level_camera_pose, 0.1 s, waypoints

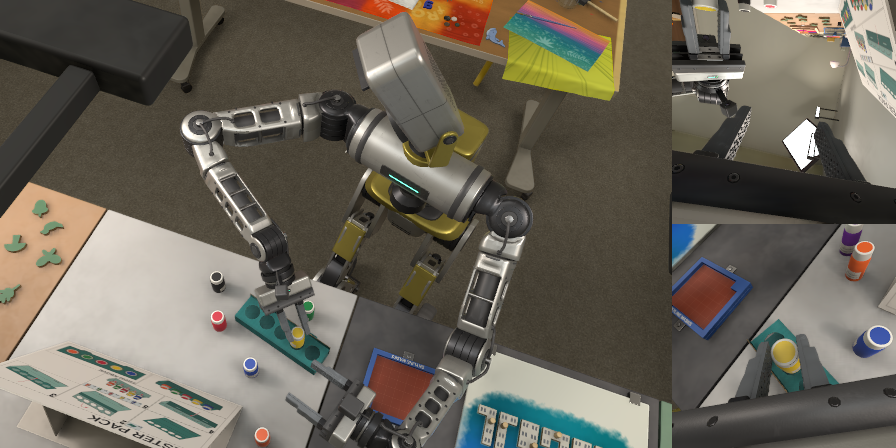R 10 1135 389, 32 70 -64, -89 0 -45, 28. L 26 1028 255, -83 1 56, -56 -18 -81, 70. Base. Camera 1240, 7 86 50, 100 -8 0
R502784347532570436411500455028 L507757314417501556444482419070 B500500500

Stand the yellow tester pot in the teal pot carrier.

R502792347532570436410500456023 L507757314418500557444482419070 B501500500
